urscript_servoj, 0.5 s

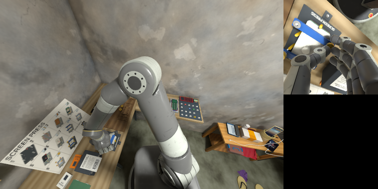R joints -33 31 39 126 -42 40 -113, 216 391 82, -3 0 -100, -95 -30 3, 0, tips 0 -12 177, 30 8 178, 0 11 178, -30 8 178. Torso joints 764. Base. Camera 19 153 832, 67 -3 -74, -5 -100 0
servoj([-0.5778, 0.5393, 0.6735, 2.1965, -0.7259, 0.6922, -1.9749])
rq_move(255)
set_thumb([0.000, -0.012, 0.177])
set_index([0.030, 0.008, 0.178])
set_middle([0.000, 0.011, 0.178])
set_ring([-0.030, 0.008, 0.178])
set_torso([0.764])
set_base([0.000, 0.000, 0.0000])

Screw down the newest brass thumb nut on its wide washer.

servoj([-0.7521, 0.4735, 0.4663, 2.2203, -0.5183, 0.5865, -1.1422])
set_thumb([0.000, -0.003, 0.172])
set_index([0.030, 0.005, 0.177])
set_middle([0.000, 0.008, 0.177])
set_ring([-0.030, 0.005, 0.177])
set_base([0.000, 0.000, -0.0004])
